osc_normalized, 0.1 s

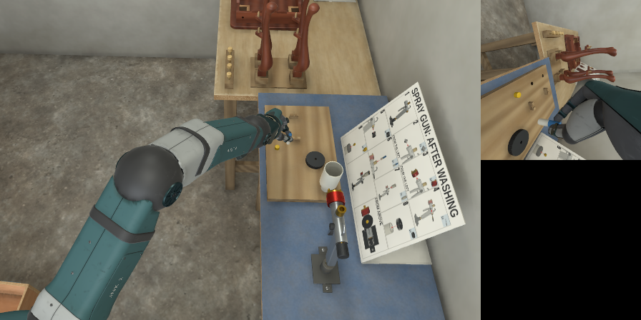R 717 -339 956, 15 -60 -78, 97 24 0, 0, tips 15 37 124, 16 57 126, 7 44 67. Base. Camera 38 -293 1831, 55 7 -83, 16 -99 2

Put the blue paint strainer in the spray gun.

[-0.151, -0.055, 0.083, 0.006, -0.001, -0.044, 1.00, 0.000, 0.000, 0.000, 0.000, 0.000, 0.000, 0.000, 0.000, 0.000, 0.000, 0.000, 0.000]
